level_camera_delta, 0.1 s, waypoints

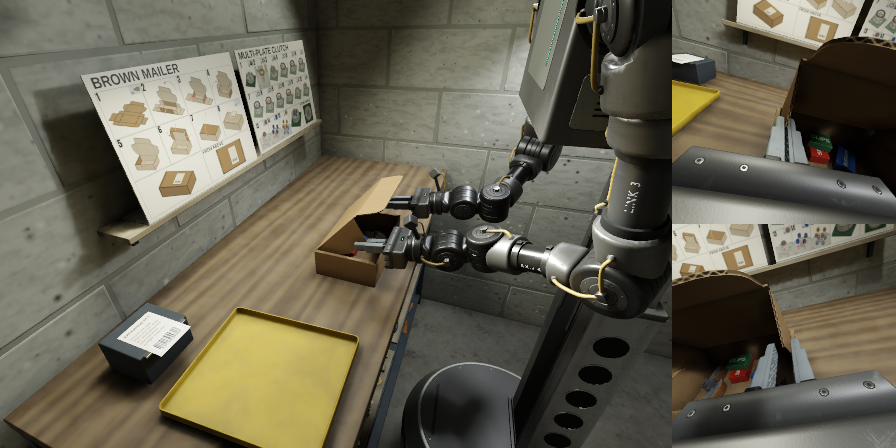R 145 486 913, -93 15 33, 34 1 94, 20. L 47 489 702, -92 15 35, 35 -1 94, 2. Base. Camera 604, -1 52 85, 100 3 0

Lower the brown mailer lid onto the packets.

R544490515498491497492 L499502500499499499498 B500500500
